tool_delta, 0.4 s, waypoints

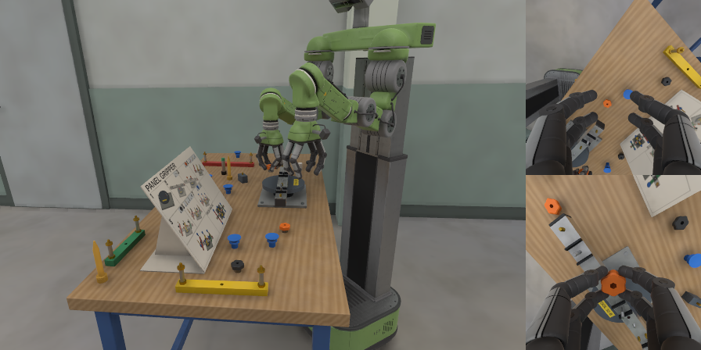R 24 397 1230, -1 100 0, -81 0 59, 14, tips 19 -15 145, 18 15 145, -18 14 145, -18 -14 145. L 113 309 908, -1 100 0, -84 -1 -54, 46, tips 18 31 146, 18 -31 146, -18 -31 146, -18 31 146. Base. Camera 572, -1 33 94, 100 2 0

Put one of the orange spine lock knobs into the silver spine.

R502500501500500500486t498514494i503479491m503481491r503520491 L501503502500500500501t500500500i500501500m500501500r500499500 B433489497
